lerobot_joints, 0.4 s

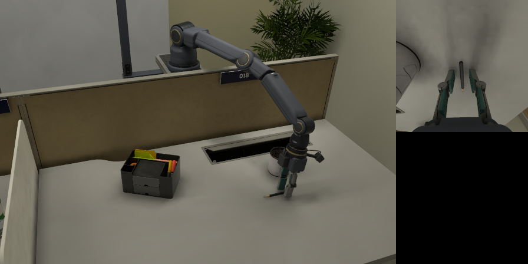R joints -28 90 -30 32 21 61 109, 685 170 19, 8 -18 -98, 100 -2 8, 32. Camera 1469 -409 812, -80 28 -53, 32 95 1
{"j1.pos": -28.5, "j2.pos": 89.8, "j3.pos": -29.6, "j4.pos": 31.9, "j5.pos": 21.2, "j6.pos": 61.1, "j7.pos": 108.6, "grip.pos": 33}

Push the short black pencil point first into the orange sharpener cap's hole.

{"j1.pos": -28.5, "j2.pos": 89.8, "j3.pos": -29.7, "j4.pos": 32.0, "j5.pos": 21.2, "j6.pos": 60.9, "j7.pos": 108.7, "grip.pos": 7}
